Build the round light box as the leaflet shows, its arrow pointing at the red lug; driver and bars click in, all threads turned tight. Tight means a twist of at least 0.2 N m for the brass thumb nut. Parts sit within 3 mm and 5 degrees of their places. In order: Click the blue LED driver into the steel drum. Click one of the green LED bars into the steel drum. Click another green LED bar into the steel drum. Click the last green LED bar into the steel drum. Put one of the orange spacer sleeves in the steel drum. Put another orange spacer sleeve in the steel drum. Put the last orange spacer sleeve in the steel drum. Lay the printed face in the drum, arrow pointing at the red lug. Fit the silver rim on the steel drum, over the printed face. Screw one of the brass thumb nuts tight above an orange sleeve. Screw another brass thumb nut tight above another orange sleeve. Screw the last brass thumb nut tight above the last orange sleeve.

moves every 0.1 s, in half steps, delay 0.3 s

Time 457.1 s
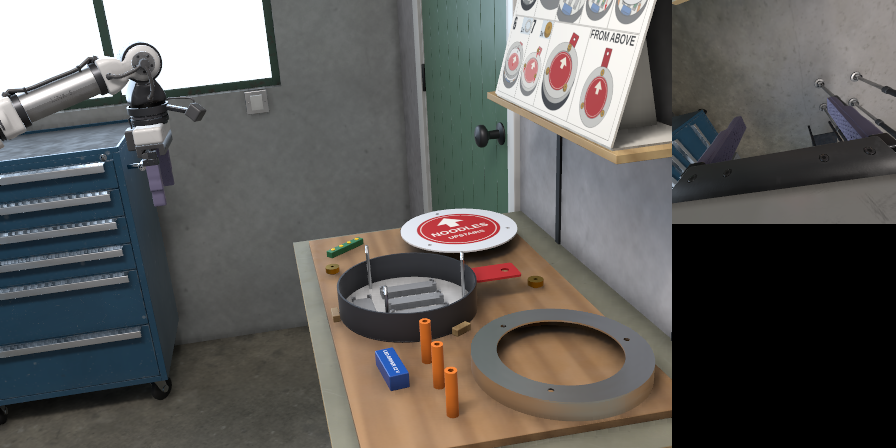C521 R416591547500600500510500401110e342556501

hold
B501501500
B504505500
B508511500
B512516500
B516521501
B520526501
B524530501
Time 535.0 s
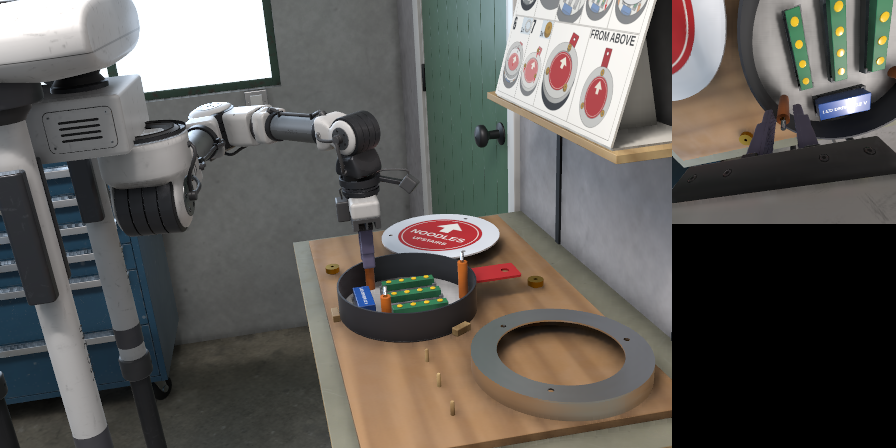C521 R503627532501600501507501400025e435573591

R502436529489482496500
R507450558479466493500
R509466583469454490500e411534504
R511478593465448485500e405546498
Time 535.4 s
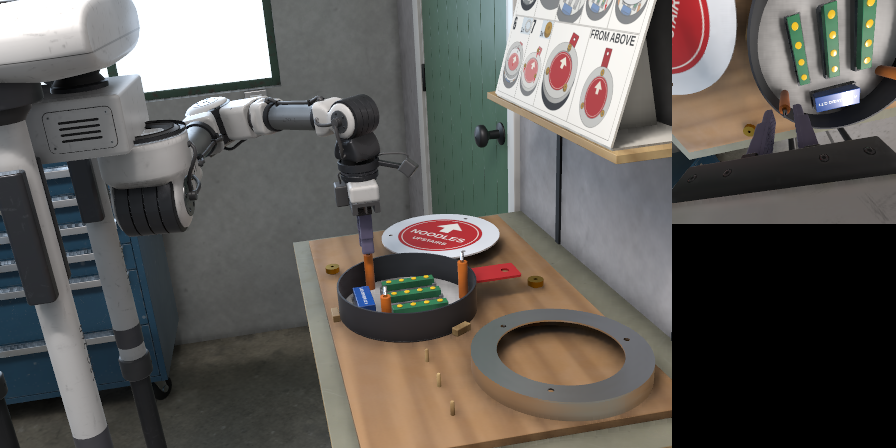C521 R503619533501600499509499400025e433570591

R512486594462448481500e411558492
R514500595461450476500e419582485
R516514596459454471500e421594477
R518530592458460465500
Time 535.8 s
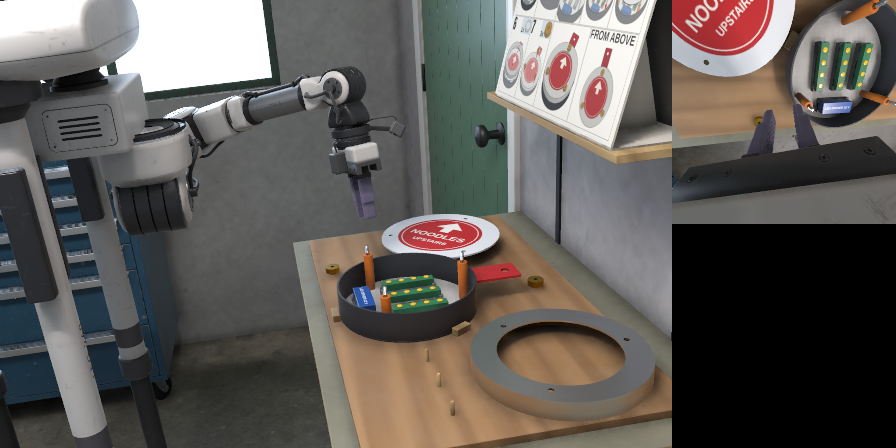C521 R505610548511597481538478410025e416576591

R518538588459466459500
R518544583461468458500
R516544579463470459500e472616443
R513536564471476466500
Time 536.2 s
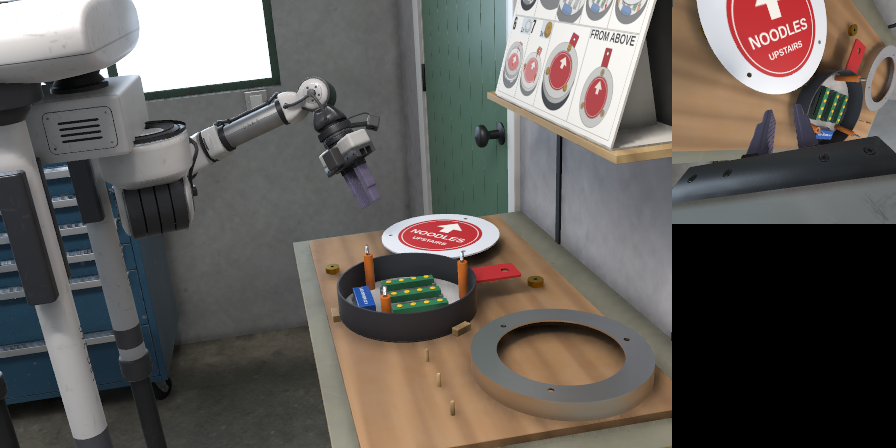C521 R509612568540583461556444439025e400596586

R509526546480482475500
R504514525489490487500
hold
hold
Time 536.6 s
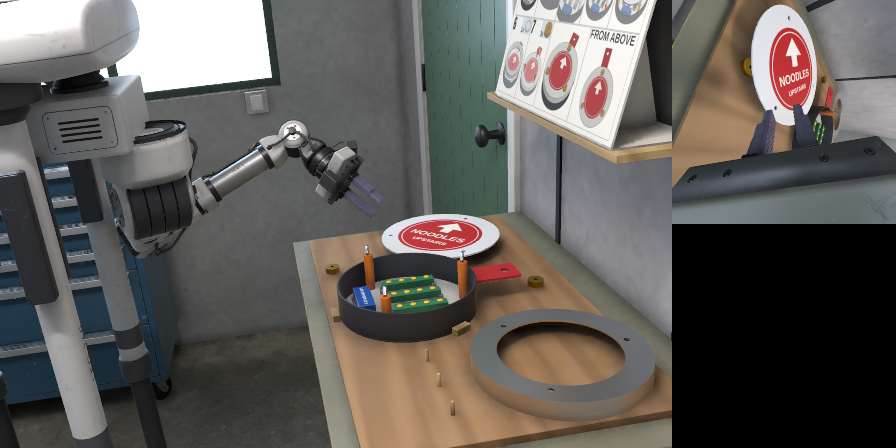C521 R512621585570554454545416469025e394620575

hold
hold
R508524493497500496500
R517548489497502494500
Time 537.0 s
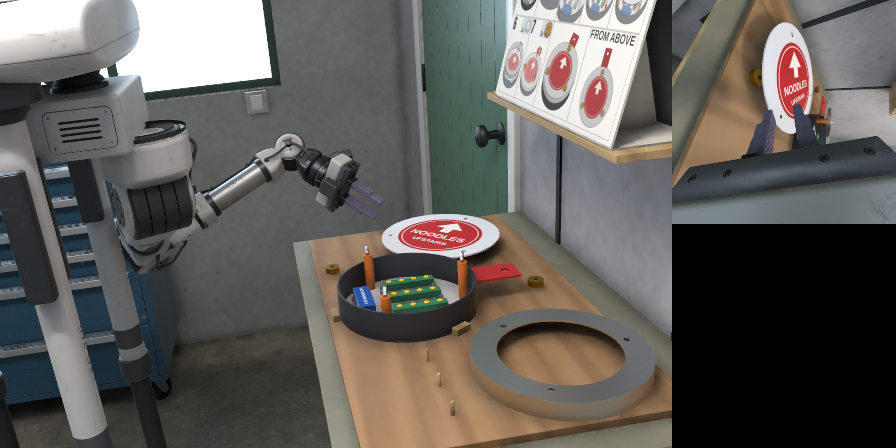C521 R512623588575548454541412475025e394625573

R527552485497502494500e515534481
R531540481497502494500e516524488
R532522479
R531508481
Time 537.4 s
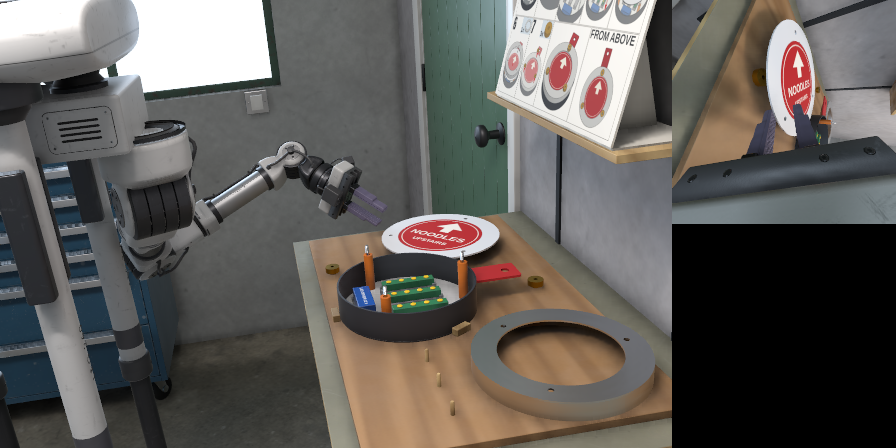C521 R514627587576545453539411476025e395629570

R520500488
R507498495498500499485
R500486500492500489500
R499474502486500476500
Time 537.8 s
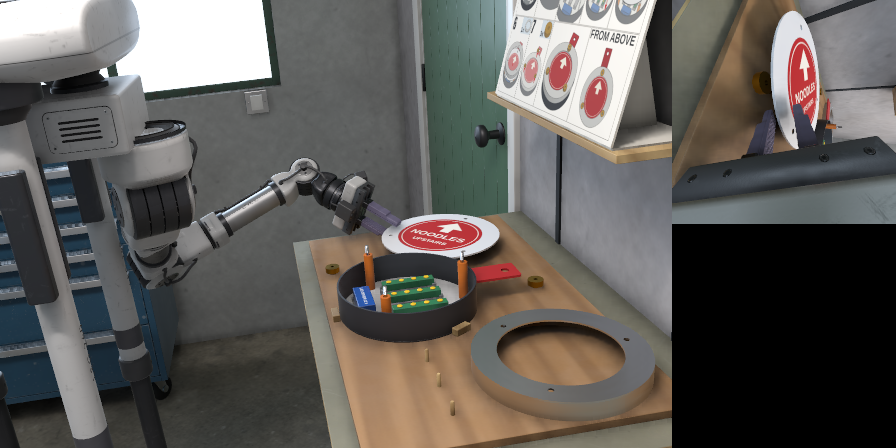C521 R521633583577542452536409477025e399632569

R497470501482498470500
R497472501483500472500
R499480502489500483500
R500492500
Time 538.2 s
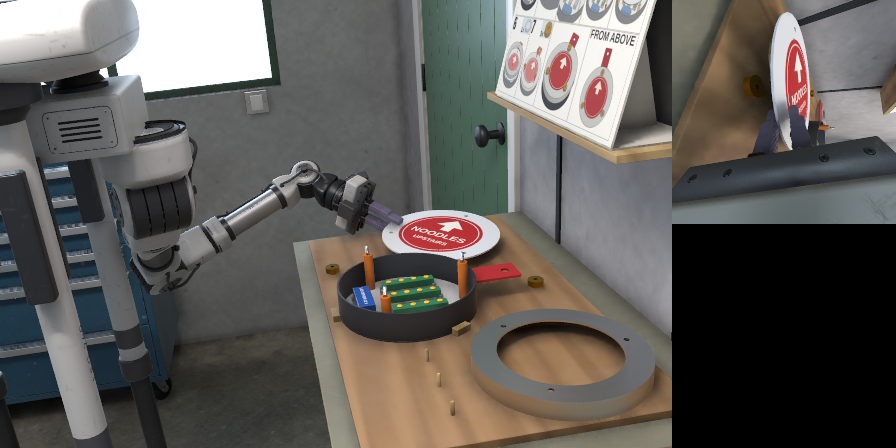C521 R522630582580533450528406482011e400636567

hold
R500500500500500500490
hold
hold
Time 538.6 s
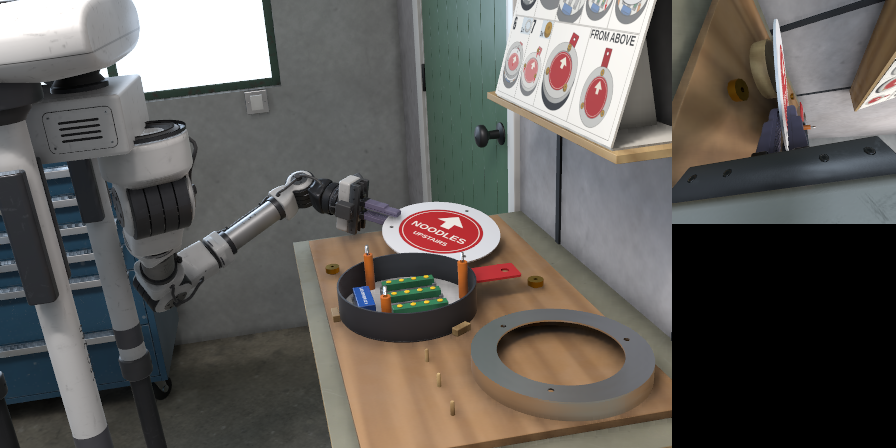C521 R521626583584518448515402491010e402642562

hold
hold
hold
hold
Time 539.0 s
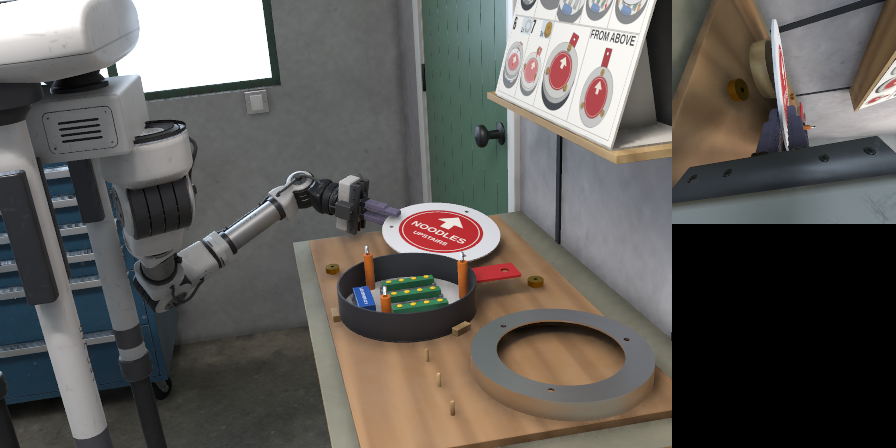C521 R521626583584518448515402491009e402642562

hold
R500480496497500496500
R499454490492500489500e500498500
R495436481490506485500
R492436468489512483500
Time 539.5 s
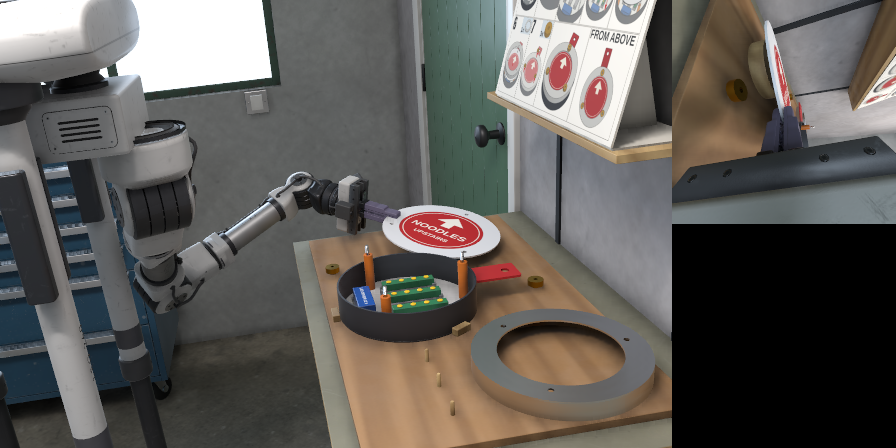C521 R521626583584516448514401491002e402642562

R487448445490526485500
R480464420491538491500
R473478405496548495500e519496511
R470488397496552498500e521492516
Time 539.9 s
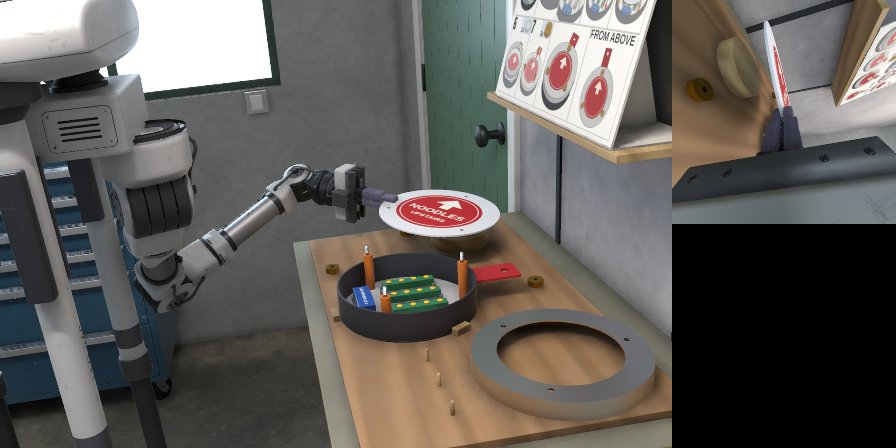C521 R520615579582506444505400496002e403642562

R470494397498554499500e525492516
R472496402498554499500e531494515
R474496419498544499500e530494512
R480496441500532500500
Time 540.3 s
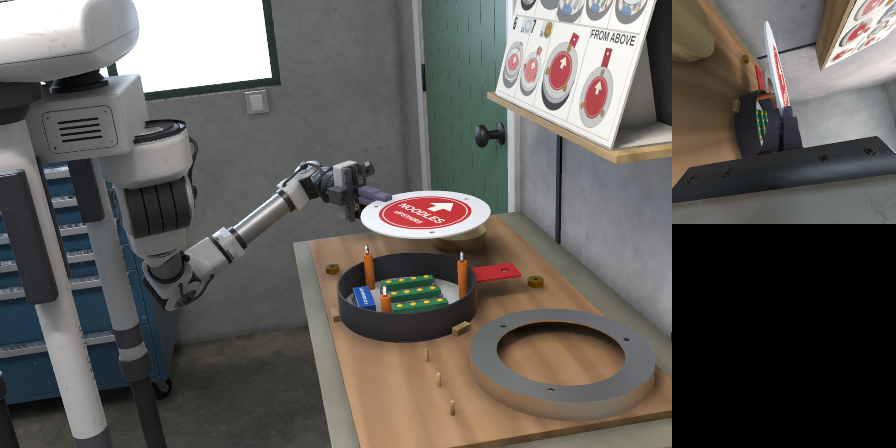C521 R515609560560501420501400500002e407642564

R490498469500518500500
R497500489
hold
hold
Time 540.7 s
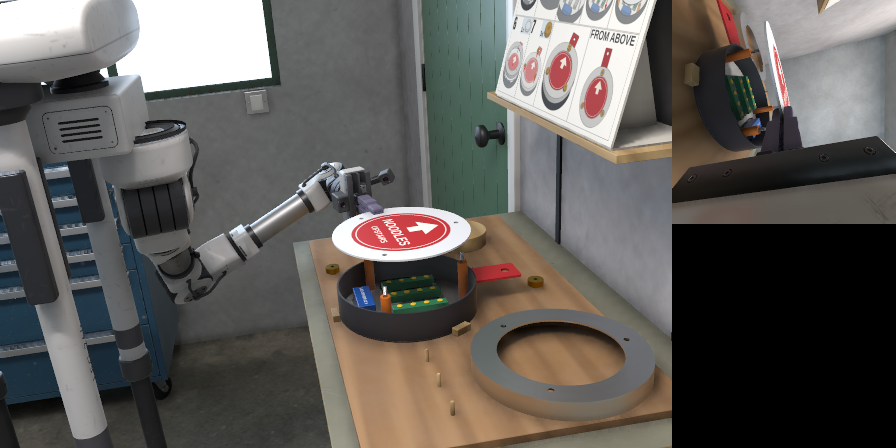C521 R510609542531501405500400499002e413640566

R504508489
R509518475498500499500
R511524472496500498500
R509524475
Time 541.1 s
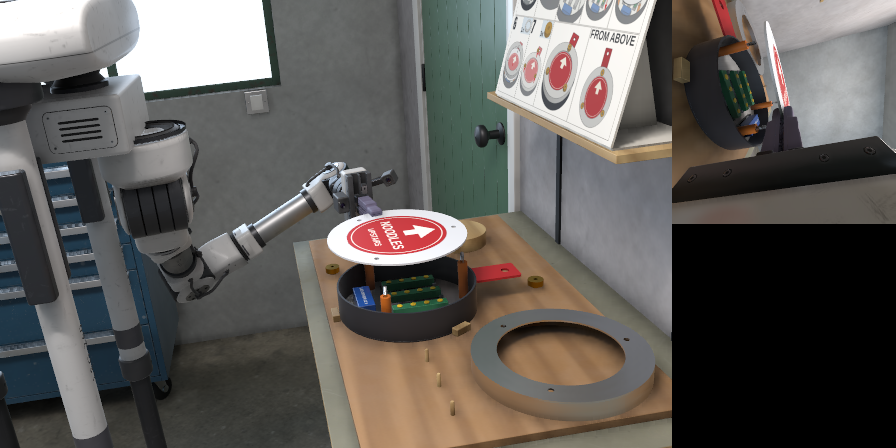C521 R509609541528501404500400499002e413640567

R504522484
R501522494
R500518500
R500514500
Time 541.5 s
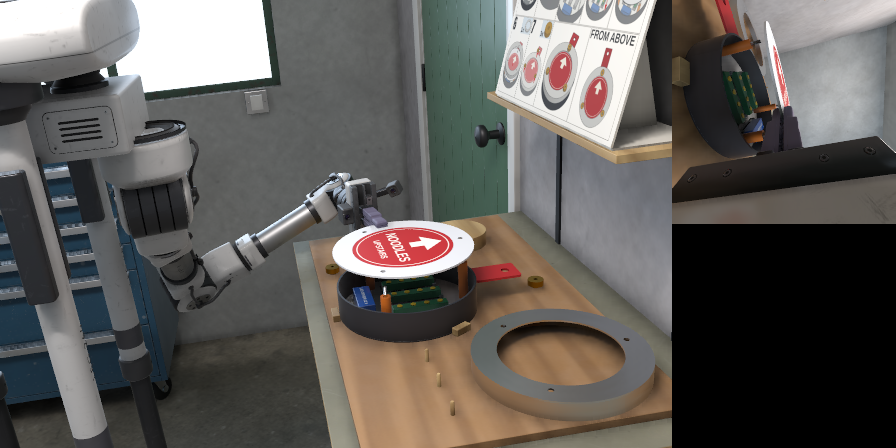C521 R511613536528500404500400500002e414644563

R500512500
R500514500e496500500
R500518500e495500497
R500522500500500500500e497504494
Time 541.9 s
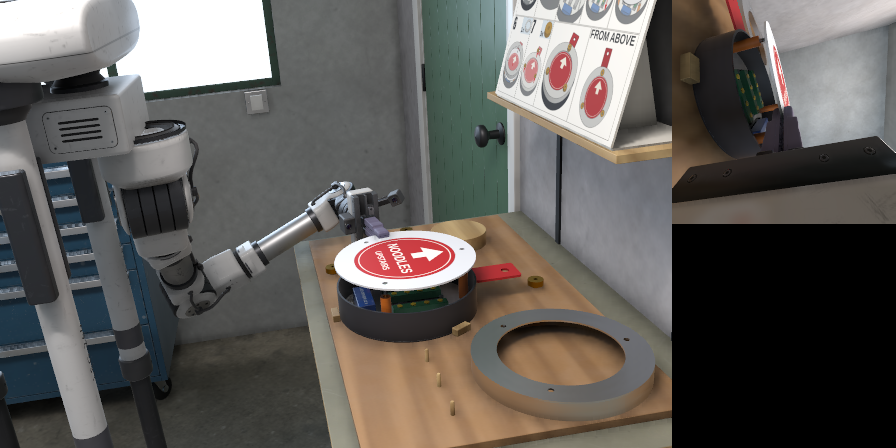C521 R511617535528500404500400500002e414646561

Re499506493
R500504500
R500500500
hold
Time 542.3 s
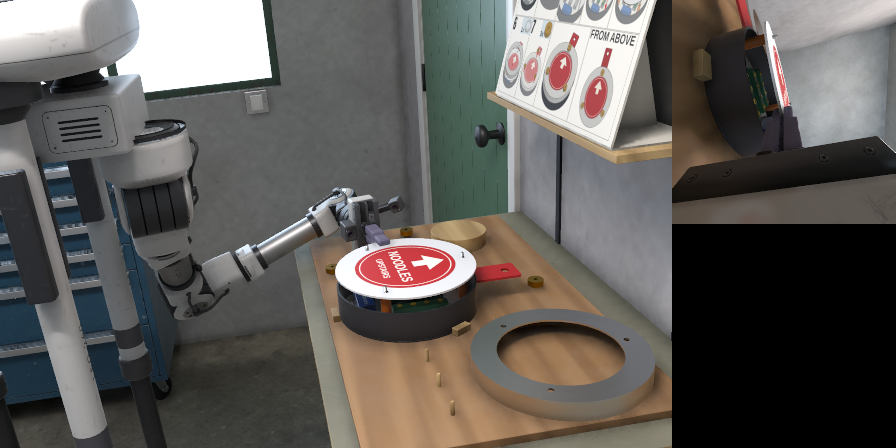C521 R511621535528500404500400500002e413646560

R500500500500500500511
hold
hold
hold
R498500504502500501500
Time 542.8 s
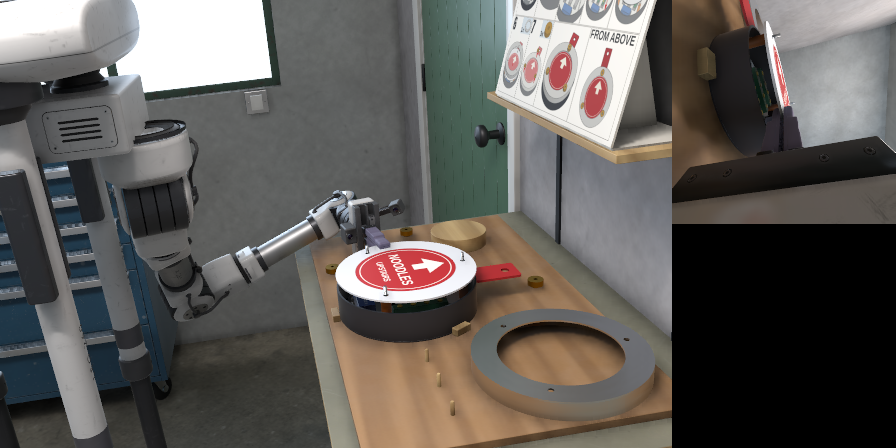C521 R511622535528500404500400500002e413647560

R493500526506500501500
R486496547511500504500
R483480555513500505500
R487460548514500503540
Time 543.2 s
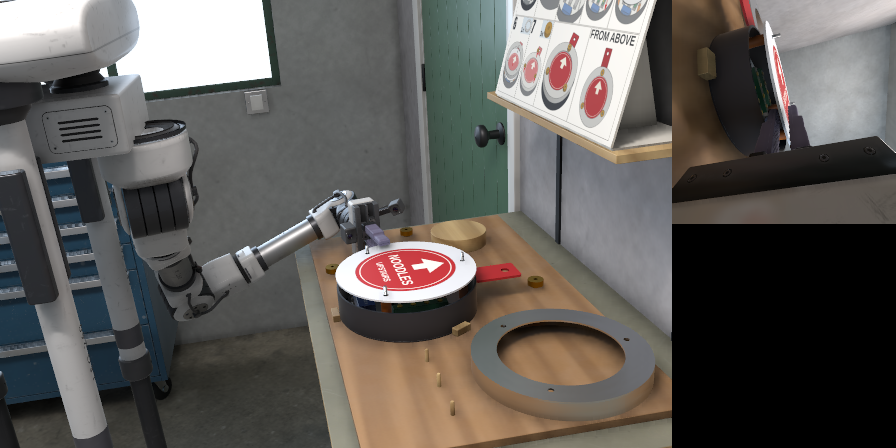C521 R511622535528500404500400500013e413646560

R506444515527502506500e508434559
R529438477541506509500e526408576
R548450446559510512500
R559468430572512515500
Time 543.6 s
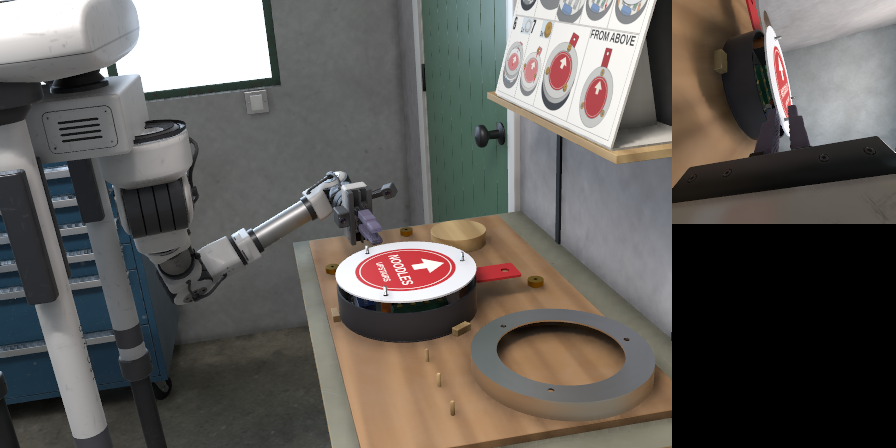C521 R508618545528510405503400491013e412639567

R565482424576512515500e602350563
R567486428573512513500e619346541
R570492427567510512500e629356514
R571498425559510510500e635374488
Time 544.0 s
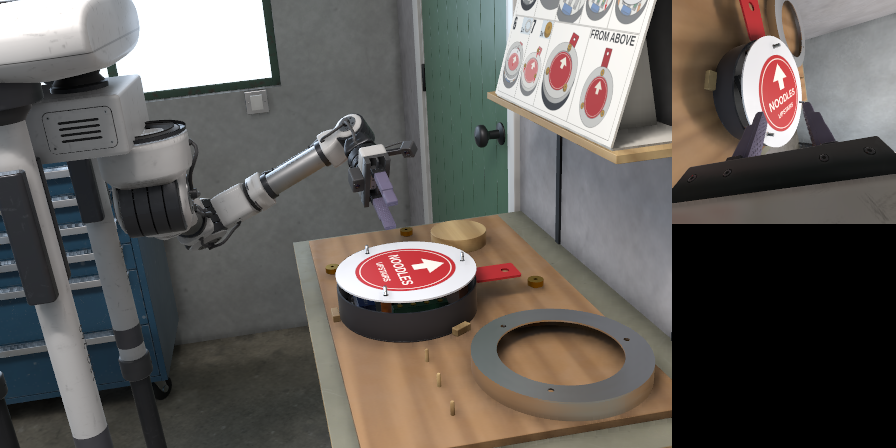C521 R517607536519550415509413451053e423616584

R570506422549510506500e633398466
R572512423541508504500e629420448
R573518422536508501500e619436438
R573522422531508501500
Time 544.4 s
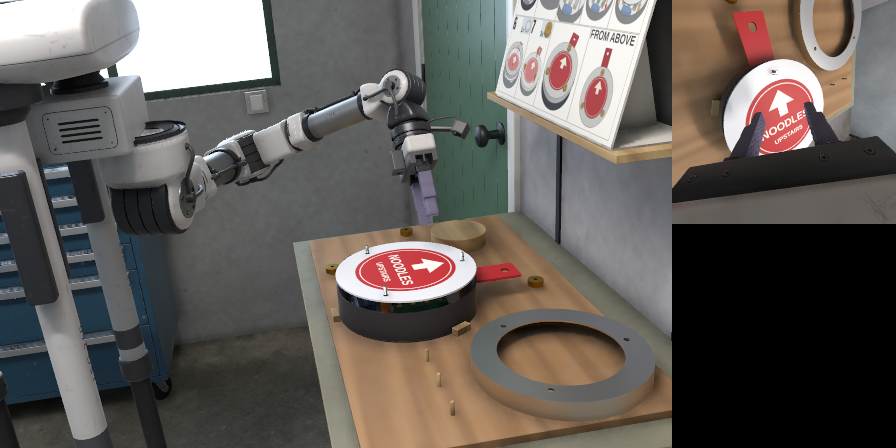C521 R532606520507586449509448415053e451585587

R573524422530510500500
R573524422530510500500
R572526423530508496500e592470400
R567530428528506490500e577474403
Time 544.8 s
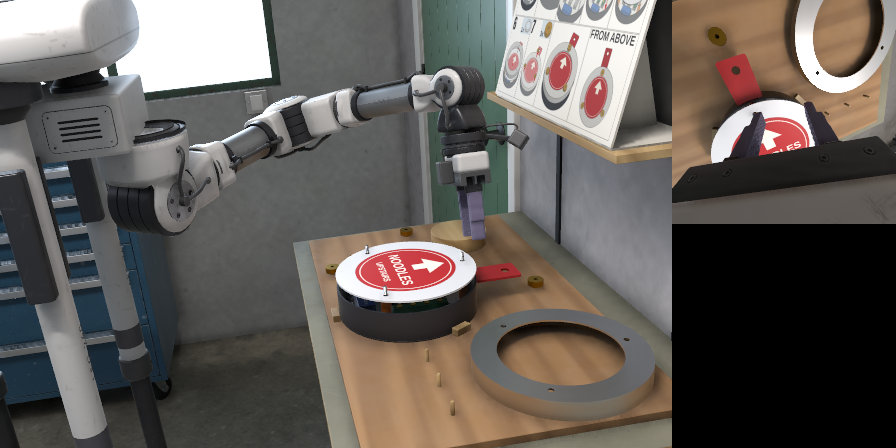C521 R547609503502597474504474403053e477570574

R546540450521504491500e547494435
R522548476510502494500e524514470
R509536496e505514496
R502514501
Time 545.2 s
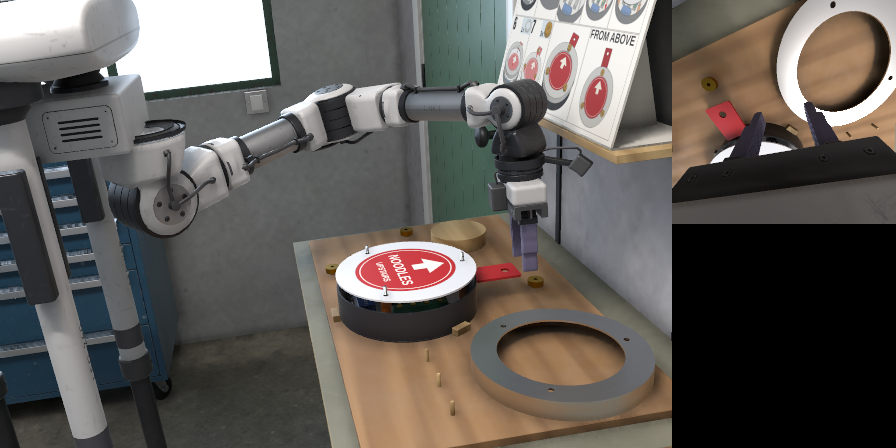C521 R562614486504600496497496400053e497564553

hold
hold
hold
hold
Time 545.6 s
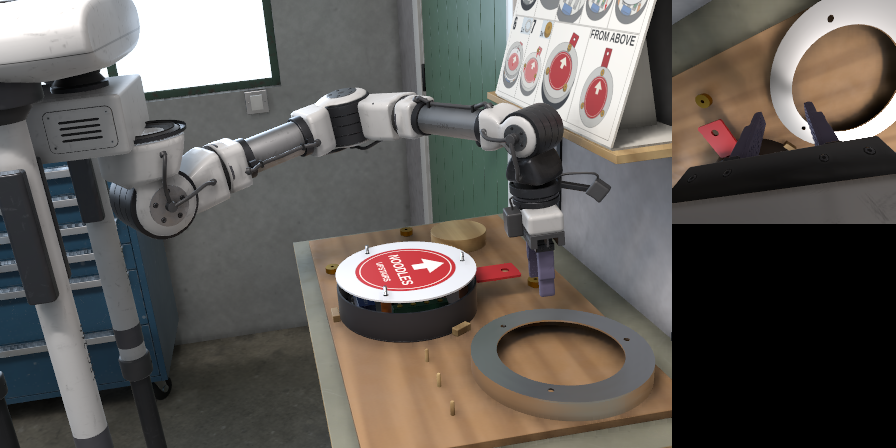C521 R565620483506600500496500400053e500565549

R499502502
hold
hold
hold
R500520500
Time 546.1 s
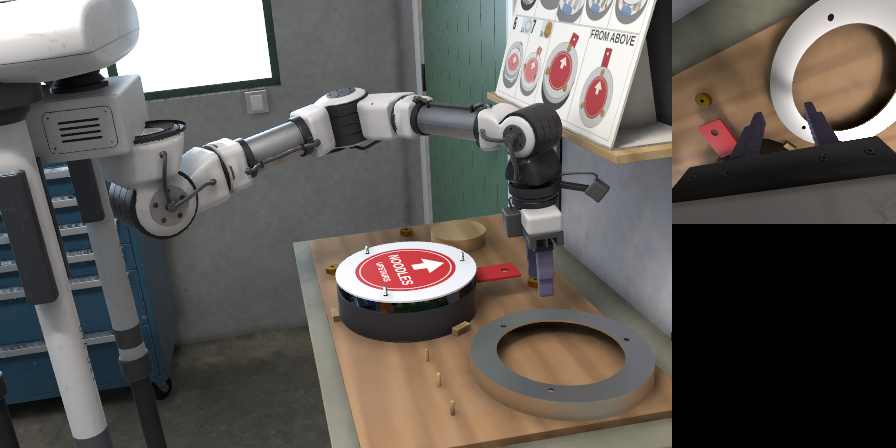C521 R565620483506600500496500400053e500565550

R501540503
R501550503501498498500
R501548503500498500500
R499540502501498507500
R502532501499500513500
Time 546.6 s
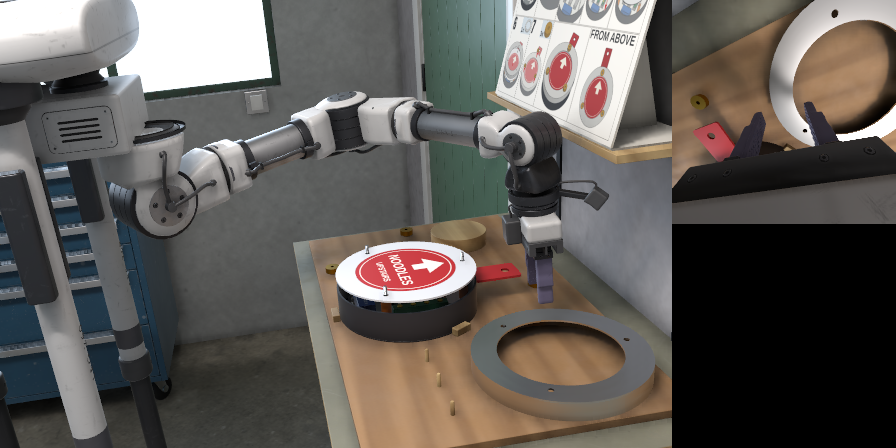C521 R565625484506600500496500400053e500568550

R501518498
hold
hold
R499500502500500500460
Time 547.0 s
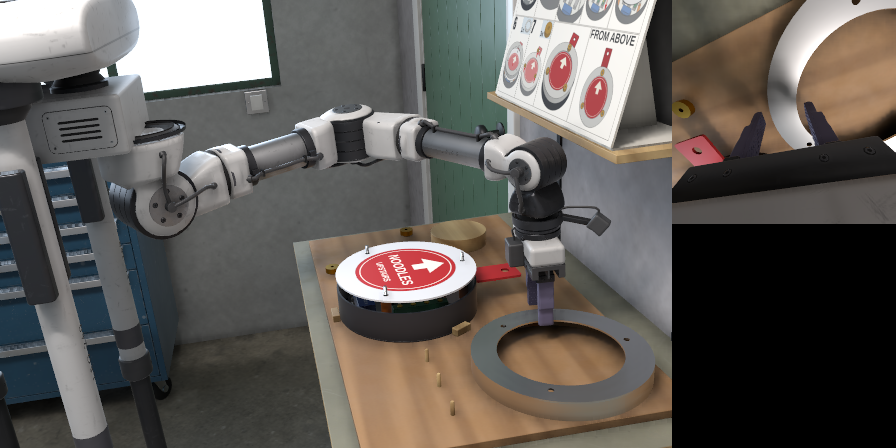C521 R565633484502600500498500400053e501573549

R502500501499500502460e501494498
R500500500499500502460
R500500500500500500460
R500500500500500500465
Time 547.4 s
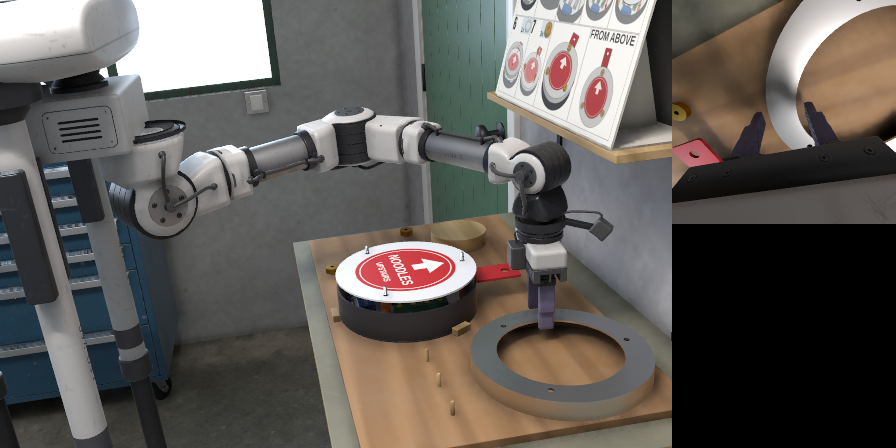C521 R565634484501600500497500400053e501574549

hold
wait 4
R499476502502500492500
R499450502502500488500
R492418507e485456515
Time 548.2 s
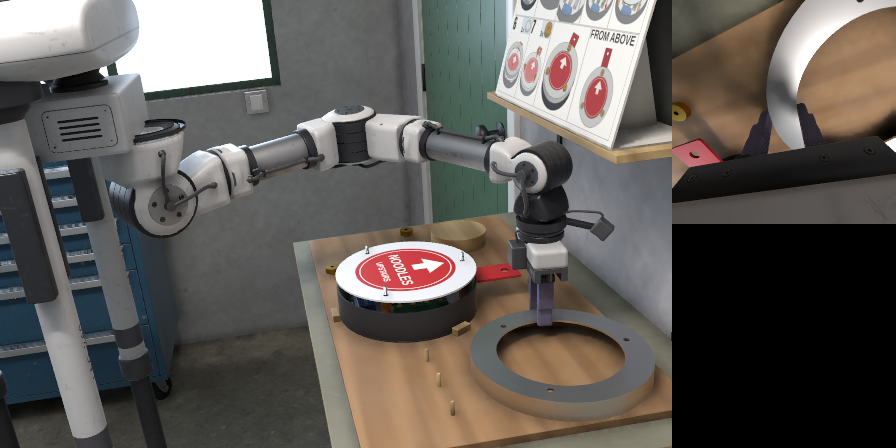C521 R565634484500600500497500400035e502573548

R481402517496500503500e482452515
R464408537496500507500e468456533
R445426554497500510500e454466550
R429454566e441480566
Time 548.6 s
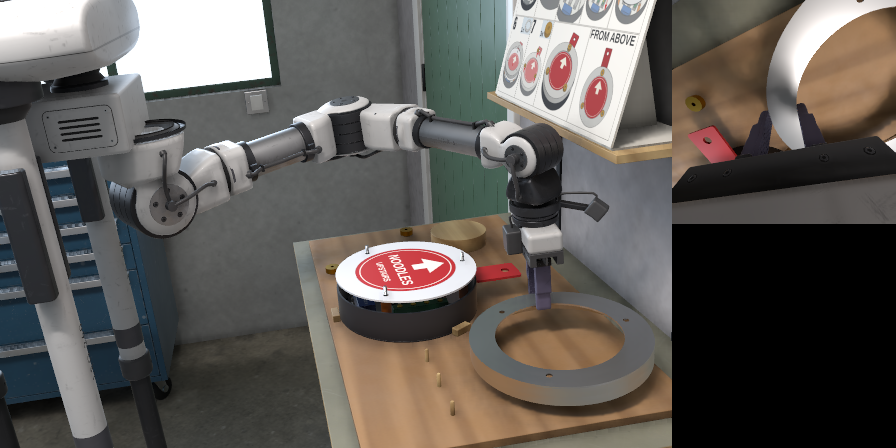C521 R565625485505600502497502400035e500567550

R421476573e429492575
R418492578e418498578
R417496580e414504573
R418498578e410506567
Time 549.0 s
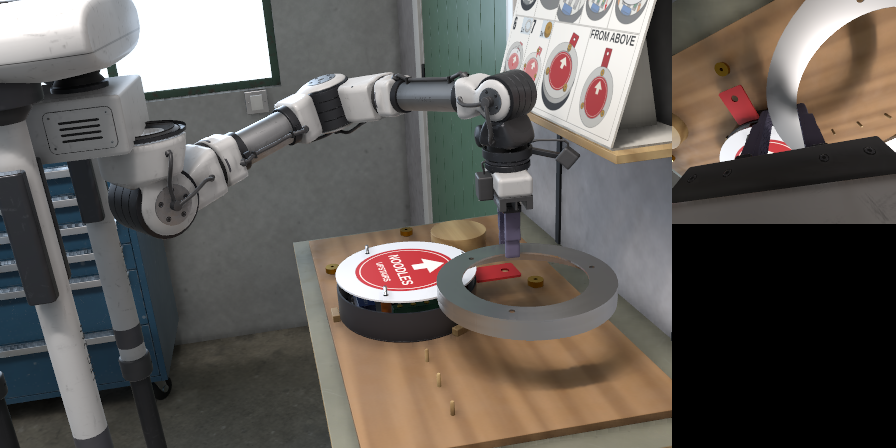C521 R554609495501600500497500400035e491560560

R418500578e403508563
R419500576e400512557
R424502572e403514547
R443508553
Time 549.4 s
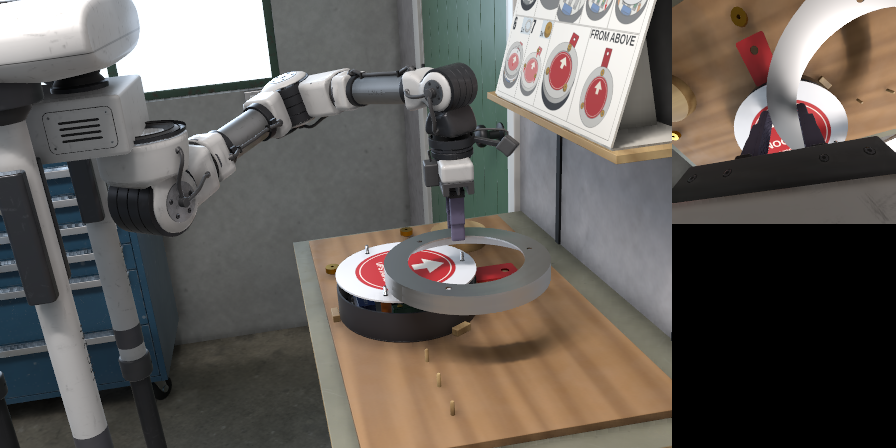C521 R537608512501600501497501400035e473560575

R464514533
R482512515
hold
hold
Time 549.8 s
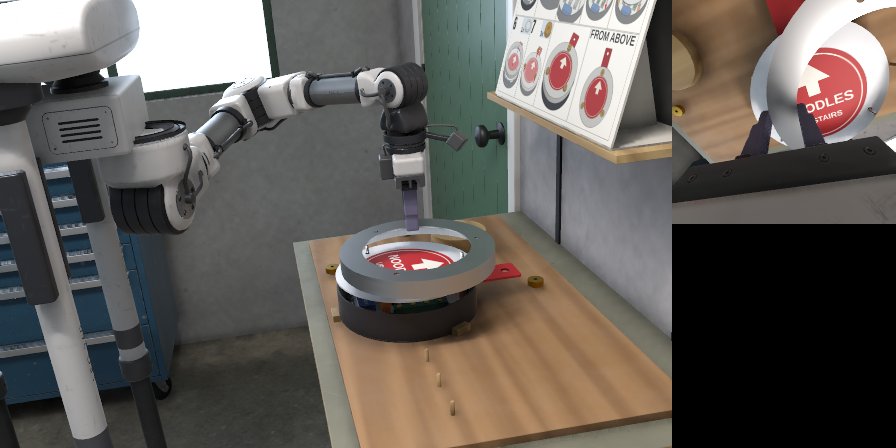C521 R522609526501600501497501400035e454562585

hold
hold
R497500519
R496500537496500500500
R495500543
